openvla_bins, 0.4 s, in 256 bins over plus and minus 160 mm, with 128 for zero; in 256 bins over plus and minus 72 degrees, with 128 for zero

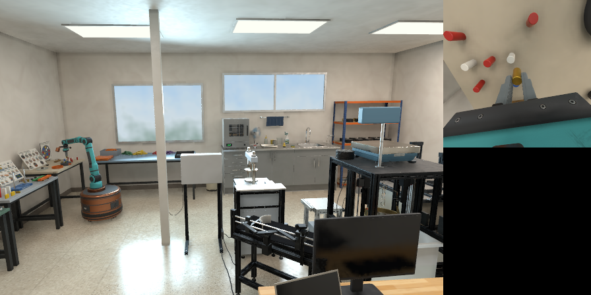R -2589 135 4342, 1 99 16, 14 16 -98, 19. Base. Camera 897, -1 -99 -16

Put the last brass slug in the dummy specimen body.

174 132 67 128 128 128 31 128 128 128
